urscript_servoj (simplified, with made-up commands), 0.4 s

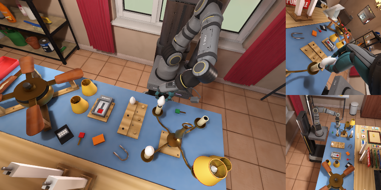R joints 59 -22 69 117 -17 74 99, 369 7 1012, 0 0 -100, 8 -100 0, 16, tips 14 20 105, 13 60 105, 5 37 53. Torso joints 497. Base. Camera 704 -23 1511, -54 -10 -83, -27 96 6
servoj([1.0293, -0.3826, 1.2041, 2.0495, -0.3006, 1.2909, 1.7226])
rq_move(203)
set_thumb([0.014, 0.020, 0.105])
set_index([0.013, 0.060, 0.105])
set_middle([0.005, 0.037, 0.053])
set_torso([0.497])
set_base([0.000, 0.000, 0.0000])

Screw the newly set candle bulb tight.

servoj([0.3338, -0.5490, 0.4090, 2.3792, -0.1708, 0.7139, 0.6570])
rq_move(192)
set_thumb([0.014, 0.017, 0.105])
set_index([0.013, 0.061, 0.105])
set_middle([0.005, 0.036, 0.057])
set_base([0.000, 0.000, -0.0002])
